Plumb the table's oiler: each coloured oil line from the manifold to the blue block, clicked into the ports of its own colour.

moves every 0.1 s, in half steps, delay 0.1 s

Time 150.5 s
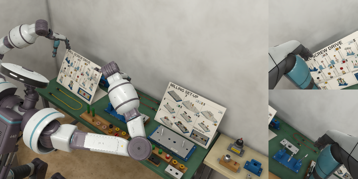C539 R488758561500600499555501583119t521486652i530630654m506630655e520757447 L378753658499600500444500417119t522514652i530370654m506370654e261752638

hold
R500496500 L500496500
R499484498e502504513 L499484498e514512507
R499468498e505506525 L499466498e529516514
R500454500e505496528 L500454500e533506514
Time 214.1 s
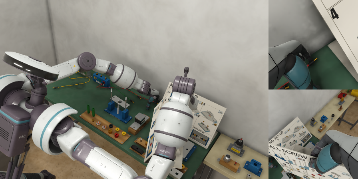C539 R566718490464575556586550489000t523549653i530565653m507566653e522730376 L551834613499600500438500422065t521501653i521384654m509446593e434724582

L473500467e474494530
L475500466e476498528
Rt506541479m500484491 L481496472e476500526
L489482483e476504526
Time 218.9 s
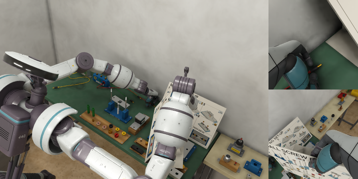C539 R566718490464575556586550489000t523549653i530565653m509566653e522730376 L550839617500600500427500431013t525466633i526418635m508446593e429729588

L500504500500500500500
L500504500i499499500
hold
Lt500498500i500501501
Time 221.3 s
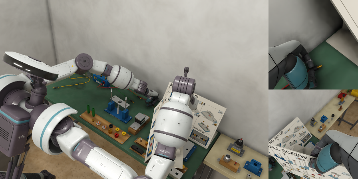C539 R566718490464575556586550489000t523549653i530565653m509566653e522730376 L550840618500600500427500431000t523456631i527430634m509446581e428732590

hold
L494490499t505480490m500499499e491498511
L486476500e476492526
L461456507e448484555
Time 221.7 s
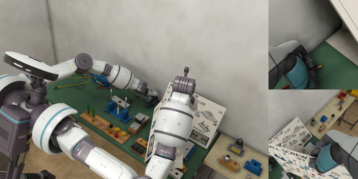C539 R566718490464575556586550489000t523549653i530565653m509566653e522730376 L549839617500600500427500431000t523456631i527430634m509445579e427732590

L433446512e416484579
L405448521498496501500e390490591
L390456526498492501500
L382470529497488502500e391476571
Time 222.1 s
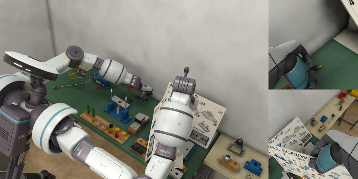C539 R566718490464575556586550489000t523549653i530565653m509566653e522730376 L535828620500600500429500430000t523456632i527430634m509444579e412729604

L380476530497484502500e390490565
Rt508542477i499472485m498485492 L379482536496478505500e394492555
L379486539496474505500e404484543
Rm499487493 L380486540496472505500e410474535
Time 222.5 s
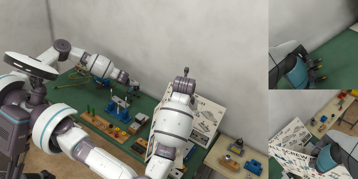C539 R566718490464575556586550489000t522549653i530565653m505566653e522730376 L510823627499600499438499421000t523456632i527430634m509444579e389726618

Rm502491496 L377492540496470505500e414478530
Ri499472484m503493497 L378492544496468505500e413476525
L379494546496466505500e415480521
Rt508542478m501488495 L379498546493464504500e417484517
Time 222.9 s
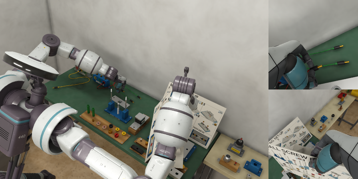C539 R566718490464575556586550489000t522549653i530566653m506567654e522730376 L486821635499600497457497410000t523456632i527430634m509444579e370721624

Ri498473485m501486493 L380498547493462504500e418490514
L381496549493460504500e419494512
Rm501488494 L380502548493458504500e419496509
L382500551493456504500e424494506
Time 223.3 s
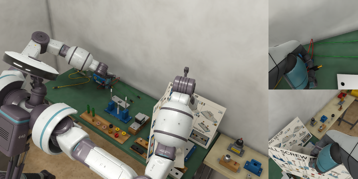C539 R566718490464575556586550489000t523549653i531565653m506567654e522730376 L461820644499600493483492402000t523456632i527430634m509444579e352719627

L382502554493456504500e425496503
L382502554495454503500e423502501
L381504556494452502500e424502498
L382506558494452502500e430506497
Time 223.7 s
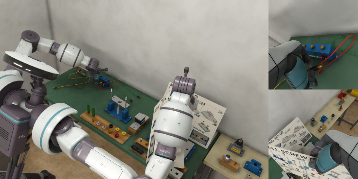C539 R566718490464575556586550489000t522549653i531565653m504567654e522729376 L438820654501599489514489402000t523456632i527430634m509444579e336718628

L385504561494450502500e433506494
L385510561493448500500t506480491i504521487e435510493
L387508565493448500500e439512493
Re501502502 L389510568493448500500e447516493
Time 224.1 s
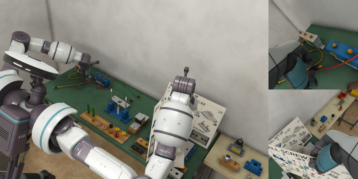C539 R566718490464575556586550489000t522549653i531565653m504567654e522729376 L414821667507599485548484414000t523456632i528430635m509444579e321720627

Rt507542478i497474486 L396510571493448497500e454516493
L400510577495448496500e464512493
L401522579496450498500e472518495
L417518588497460499500e489516498
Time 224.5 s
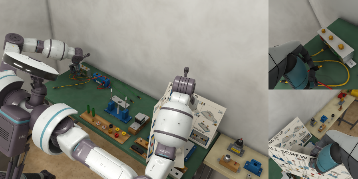C539 R566718490464575556586550489000t522549653i531565653m504567654e522730376 L393824681514598484576479438000t523456632i528430635m509444579e310723625

L433524586497470499500e504522502
L462524576500484500500e518518505
L487520559
L507510539503500501500
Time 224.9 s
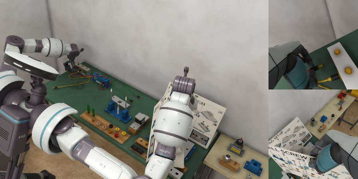C539 R565718490464575555586550488000t522549653i531565653m504567654e522729376 L381828698518597486585477453000t524456632i528430635m509444579e310727625

L511504524
L508502512
L503502505
hold
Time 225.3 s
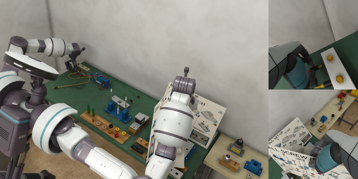C539 R566718490464575556586550488000t522549653i531565653m504567654e522729376 L383829702518597486586478453000t524456632i528430635m509444579e315729626

Rt506542478i497474486
Lt506480490i504521485
L502500503500496500500
L506500506497492499500
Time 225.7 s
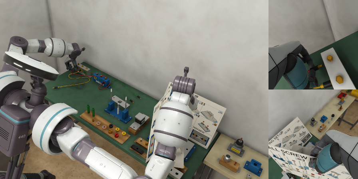C539 R566718490464575556586550489000t522549653i531565653m504567654e522729376 L383830703518597487586478453000t524456632i528430635m509444579e315729626

L508500509
L507500510
L506500508
L504500507
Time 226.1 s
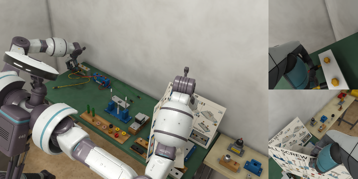C539 R566718490464575555586550488000t522549653i531565653m504567654e522729376 L384830704519597486587477457000t525456632i527430635m509444579e318730627

L504500507
L506500508
hold
hold
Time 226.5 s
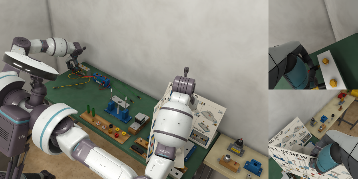C539 R565718490464575556586550489000t522549653i531565653m504567654e522729376 L385830705519597486587477457000t524456632i527430635m509444579e319730627

hold
L507500510
L511500512
hold
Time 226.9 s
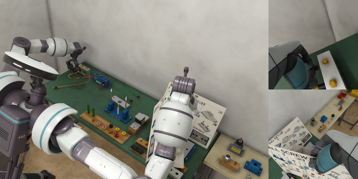C539 R565718490464575556586550489000t522549653i531565653m504567654e522729376 L385830705519597486587477457000t523456632i527430635m509444579e319731627

Lt504479489i504520487
Rt505542478m502487494
hold
hold
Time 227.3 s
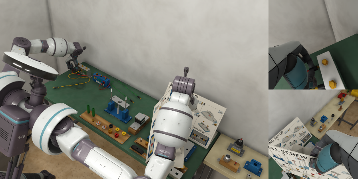C539 R565718490464575556586550489000t522549653i531565653m505567654e522729376 L384830706519597487587477457000t521455632i528429635m509444579e320731627

L506498501
L500498493
L497500488e489490498
L490502485
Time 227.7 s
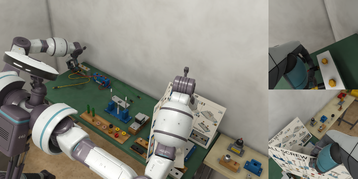C539 R566718490464575556586550488000t522549653i531565653m505567654e522729376 L385830705519597486587477456000t522455632i528430635m509444579e319731627

L490498490
L494498495
hold
hold
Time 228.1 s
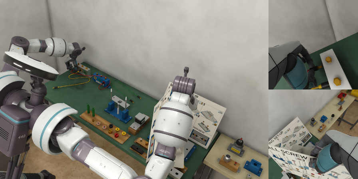C539 R565718490464575556586550489000t522549653i531565653m505567654e522729376 L383829703519597486587477456000t522455632i528430635m509444579e317729627

L505498504497492502500
L506496505497488502500
L507496507498490501500
L503498505
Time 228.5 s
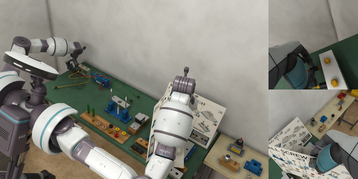C539 R566718490464575556586550488000t522549653i531565653m505567654e522729376 L384829704519597486589477461000t522455632i528430635m509444579e319730627

Ri498473485m502486493 L503500505
L504500507
L506500508
L507500510
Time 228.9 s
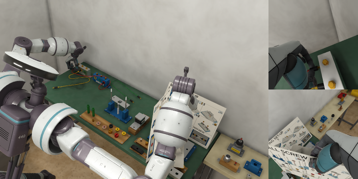C539 R565718490464575556586550489000t522549653i530565653m505567654e522729376 L385829705519597486590477463000t522455632i528430635m509444579e321730627

hold
hold
hold
L506500506t506477486i504523484
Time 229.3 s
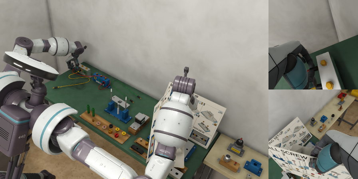C539 R566718490464575556586550489000t522549653i530565653m505567654e522729376 L386829706519597486590477463000t521455632i528430635m509444579e323731628

L511502512i504524483
L516502516
L520502518t507476486
L522500519
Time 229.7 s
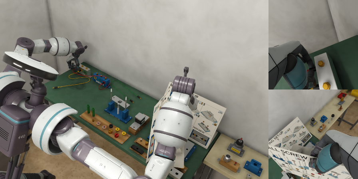C539 R565718490464575556586550489000t522549653i530565653m505567654e522729376 L387830708518597486590478463000t520454631i528429635m509444579e325732628

L523498520
hold
hold
hold
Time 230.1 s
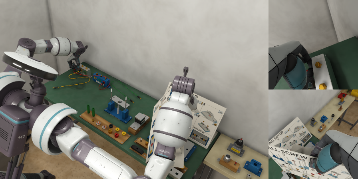C539 R565717490464575556586550489000t522549653i530565653m505567654e522729376 L388830709519597486590477463000t517453631i528429635m509444579e328733628

L508498504t505488494i502514492
L500498500t500501500i500501500e498490501
L499500498i501500500
hold
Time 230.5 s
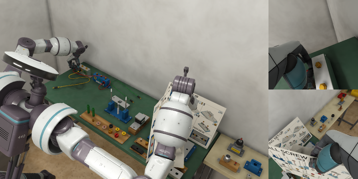C539 R565718490464575556586550488000t522549653i530565653m505567654e522729376 L388829709519597486590477463000t517455632i527428636m509444579e327732628

Lt500501500i500500499
L502498499
Rt504542478m502485492 L499486496t501505500i500496499m500500501
L499472488t504510501i499492499m500501506
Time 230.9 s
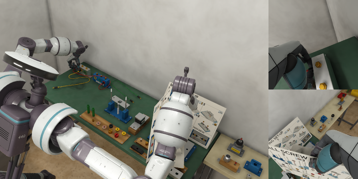C539 R566718490464575556586550488000t522549653i530565653m505567654e522729376 L388829709519597486590477462000t517456631i527426636m509444579e327731628

L503458472501508502500t505509501i498490499m500502509
L510454454502520503500t505505501m500502509
L528460435506544501500i499499500m500500507e450462490
L545472421508564502500i500502501m500499505e449464489
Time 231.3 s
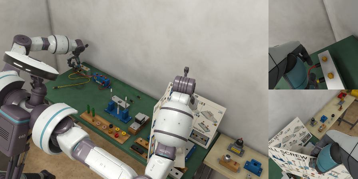C539 R566718490464575556586550489000t522549653i530565653m508567654e522729376 L389821702516598486586479454013t523465632i525416635m509447589e321727627

L564484413510576500500t501500501e456470489
L578490411510580500500i500501500e467480491
L586492413509578499500e485486496
L594496414508576497500e493490497
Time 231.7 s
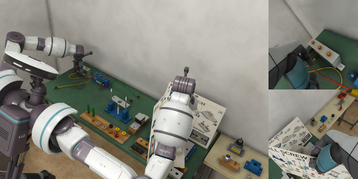C539 R566718490464575556586550489000t522549653i530565653m508567654e522729376 L403818685507599487549485414013t524465633i526418635m509446592e313720625

L601496417508572494500e506496501
L606496421507568493500e517498503
L608498424504564492500e528498505
L610496430504560492500e536502507
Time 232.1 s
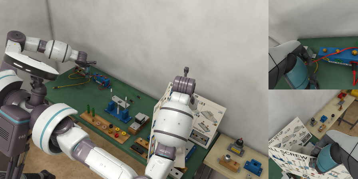C539 R566718490464575556586550489000t522549653i530565653m508567654e522730376 L423817668504599490501490401013t524465634i526418635m509445592e314719625

L612498434503556491500e549504508
L613502435502552492500e559504508
L617498440502548492500e563504508
L615502441502546492500e572508507
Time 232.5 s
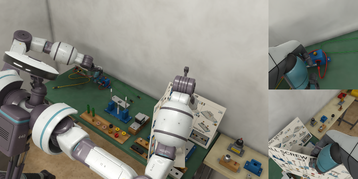C539 R566718490464575555586550488000t522549653i530565653m508567654e522729376 L446816654504600491462493408013t524465634i526418635m509445592e324718627

L617502445502544492500e575506504
L619498448502542492500e583504502
L619504448500538493500e587510499
Rt505542477m499484491 L622500451499536491500e591514496
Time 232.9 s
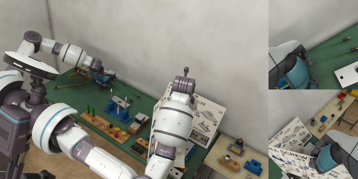C539 R566718490464575555586550488000t522549653i530565653m508567654e522729376 L470817643505599491435496424013t524465634i526418635m509445592e340719628

L623504453498532494500e594518492
L622504456498530494500e600520488
L616508460498524494500e595520484
L601510468499518496500e584518482
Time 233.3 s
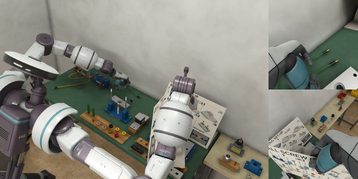C539 R566718490464575555586550488000t522549653i530565653m509567654e522729376 L495817633506599488419498441013t524465634i526418635m509445592e360722626

L573512479499512496500e565520485
L545512489
L518508498501500497500
hold
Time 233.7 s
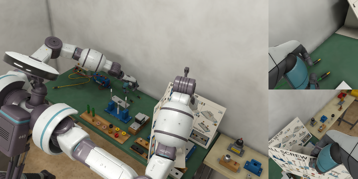C539 R566718490464575555586550488000t522549653i530565653m510567654e522729376 L509820629506599488415499447013t524465634i526418635m509445592e373725624

L498500501
Rt506542478m498483491
L502502499
Rm496482490 L502512499
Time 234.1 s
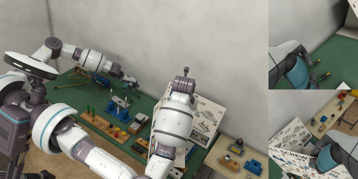C539 R566718490464575556586550489000t522549653i530565653m512566654e522729376 L509820629507599488415500447013t524465634i526418635m509445592e374726623

L502524496503500501500
L506538494507498503500
Rt508542478m500486493 L508548490512498507500e534514489
L507556488516498509500e537514487
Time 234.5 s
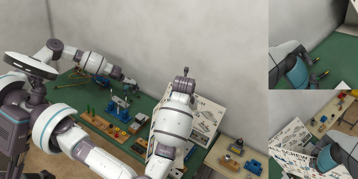C539 R565718490464575555586550488000t521549653i530565653m505566654e522729376 L509826628506599491416500446013t524465634i526418635m509445592e376728623

Rt508543477m502488494 L505556489516498509500e537518487
L503548493512498507500e529522490
L501536497e517518493
L500526500
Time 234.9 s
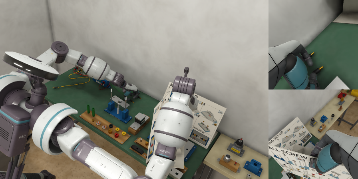C539 R566718490464575556586550488000t522549653i530565653m505567654e522729376 L510836627500600500416500445013t524465634i526418635m509445592e383732621

L500520500
Rm501486493 L500512500
hold
hold
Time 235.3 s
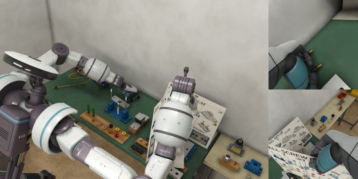C539 R565718490464575556586550489000t522549653i530565653m505567654e522729376 L510839627500600500416500445013t524465633i526418635m509445592e384734620

Li500500501
Li500501501
Lt500496500i500504501
hold
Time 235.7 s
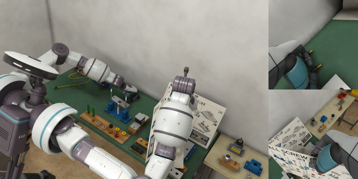C539 R566718490464575556586550489000t522549653i530565653m505566654e522729376 L510839627501600500416501445012t524465633i526419635m509445592e384734620

L499504498t500496500i500505501
Li500505501
Rt506542477m502487493
L499504498t500498500i501505500
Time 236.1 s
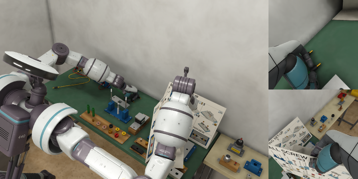C539 R566718490464575556586550489000t522549653i530565653m505566654e522729376 L510839627501600500416501445005t524460634i527425635m509445592e384734620

Lt500497500i501505500
Lt500500499i500500501
Lt501493496i501506497m500500499
Lt502484492i502514492m500501496
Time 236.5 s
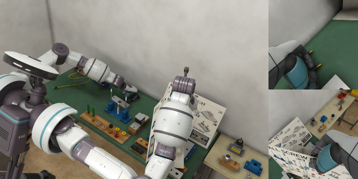C539 R566718490464575556586550489000t521549653i530565653m505567654e522729376 L510839627501600500416501445002t524460633i527428635m509445592e384734620

Lt503478488i504520487
Li504518489m500500496
Lt504478489i504520488m500500496
Lt504479490m500500496
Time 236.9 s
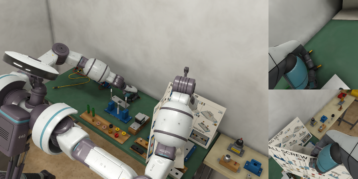C539 R566718490464575556586550489000t521549653i530565653m505567654e522729376 L510840627500600500416500445000t523456631i527430634m509446588e384735620

Lm500500496
Lm500500496
hold
Lm500500497
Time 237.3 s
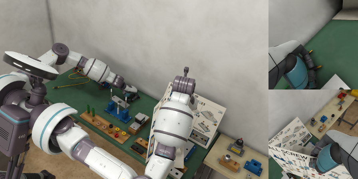C539 R566718490464575556586550489000t521549653i530565653m505567654e522729376 L510840627500600500416500445000t522456632i528430634m509446582e384735620

hold
Lt506480489m500499498
hold
hold
L499488498
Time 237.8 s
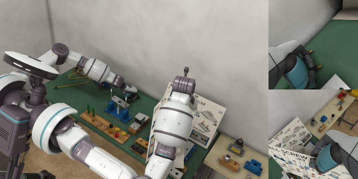C539 R566718490464575556586550489000t521549653i530565653m505567654e522729376 L510840627500600500416500445000t523456632i528430634m509445579e384735620

L494470499
L478442503500498500500e473460511
L453428510498492501500e451444516
L423432526497476502500e434446520
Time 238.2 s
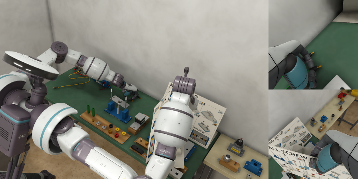C539 R566718490464575556586550488000t521549653i530565653m505567654e522729376 L509834627500600500417500445000t523456632i528430634m509445579e381731621

L400448538496458505500e424456520
L386466549494442506500e427470518
L384478550494432506500e434474513
L384490547493426507500e446484510
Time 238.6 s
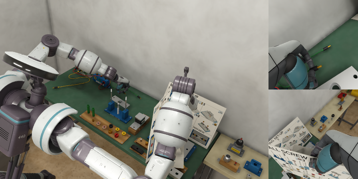C539 R565718490464575556586550489000t521549653i530565653m505567654e522729376 L490822633499600498434498425000t523456632i528430634m509445579e366722625

L388492545491424508500e454488507
L392498540490422507500e463496506
L398500535492422506500e465498505
L402506530492422506500e473502504
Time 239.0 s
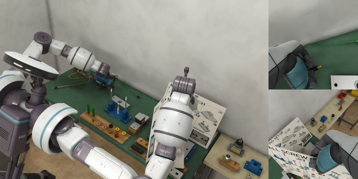C539 R566718490464575556586550489000t521549653i530565653m505567654e522729376 L467820642499600491481491402000t523456632i528430634m509445579e355719627

L408504528491422504500e473506504
L413512525489422502500e472516505
L419512523489422502500e469518504
L426512523490422500500t506480490m500499499e473520504
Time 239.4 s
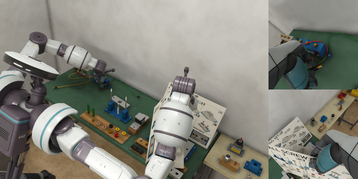C539 R566718490464575556586550489000t521549653i530565653m505567654e522730376 L448822647505599485535485408000t523456632i528430634m509445579e348721628

L433518526492424498500e478522503
L446526534492430498500e485528503
L463528542493440497500e497528502
L487530545496462498500
